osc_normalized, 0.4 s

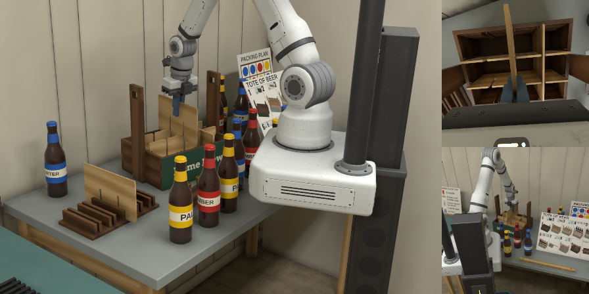R 495 -240 202, 10 -7 -99, -55 -83 0, 4. Base. Camera -62 1393 733, 23 -91 -35, -97 -25 2

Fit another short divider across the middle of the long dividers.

[0.000, 0.001, -0.202, 0.000, 0.000, 0.000, 0.99, 0.000, 0.000, 0.000]
